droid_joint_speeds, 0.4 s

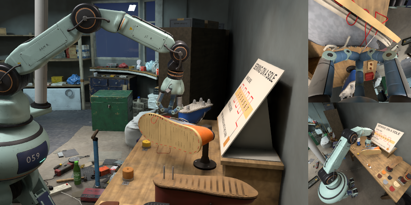R joints -25 43 66 5 72 -134, 508 283 204, -19 7 -98, -91 38 20, 0, tips 0 -8 133, 7 4 132, -5 2 133. Torso joints 278. Base. Camera 875 -725 505, -38 89 -23, 92 39 0

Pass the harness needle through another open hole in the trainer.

[-0.07, -0.02, 0.05, 0.00, -0.04, 0.06, 1.00, 0.000, 0.000, 0.000, 0.000, 0.000, 0.000, 0.000, 0.000, 0.000, 0.000, 0.000, 0.000, 0.000]
